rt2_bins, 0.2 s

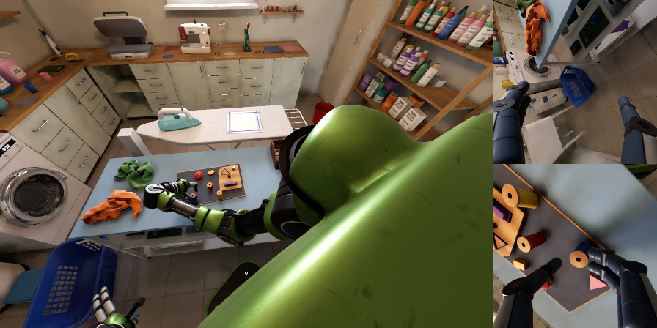R 565 -166 72, 3 -29 -96, -9 95 -29, 38, tips 0 -28 146, 12 28 147, -12 27 147. L 368 252 142, 72 8 -69, -69 -7 -72, 126, tips 0 75 145, 12 -74 147, -12 -74 147. Base. Head -48 52. Camera 83 -55 856, 41 -46 -79, -74 -67 0

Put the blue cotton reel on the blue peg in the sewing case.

0 128 128 121 128 128 130 218 128 129 128 128 127 127 128 127 128 128 128 128 128 128 128 0 128 128 128 128 128 128 128 128 128 128 128 128 128 128
